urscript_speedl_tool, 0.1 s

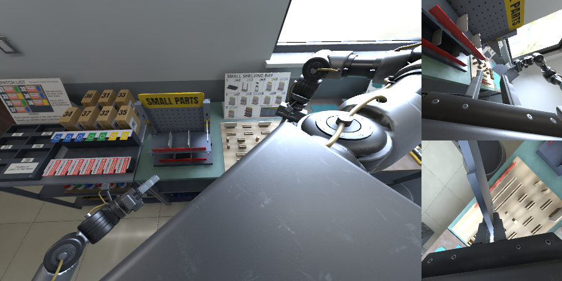R 325 539 421, -15 96 -25, -85 0 53, 8. L -216 548 193, 65 12 75, 49 -82 -30, 36. Base. Head -41 56. Camera 794, 0 83 56, 100 0 0

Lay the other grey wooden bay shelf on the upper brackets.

speedl(in_tool([0.191, 0.149, 0.009, 0.08, 0.50, 0.43]), a=5) # right
rq_move(255) # right
speedl(in_tool([-0.004, 0.063, 0.138, -0.37, -0.39, 0.46]), a=5) # left
rq_move(172) # left
set_base([0.000, 0.000, 0.00])
set_head([0.00, 0.00])
